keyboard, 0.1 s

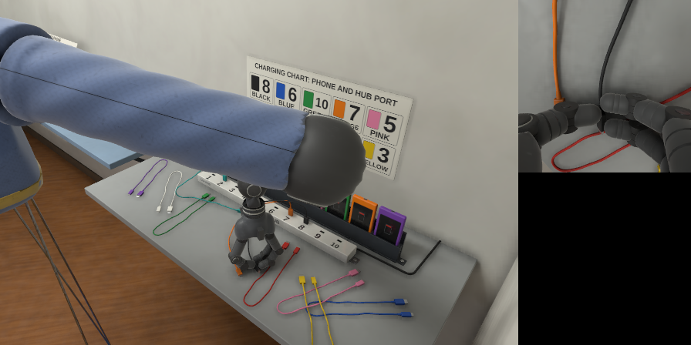R -1 802 758, 4 99 -10, 93 0 37, 0, tips 0 -15 159, 15 4 159, -15 11 159. Base. Camera 1661, 0 54 84, 100 -1 0

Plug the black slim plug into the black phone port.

> a4 r4 s8 j1 x1 thumb 0 -1 1 index 0 1 2
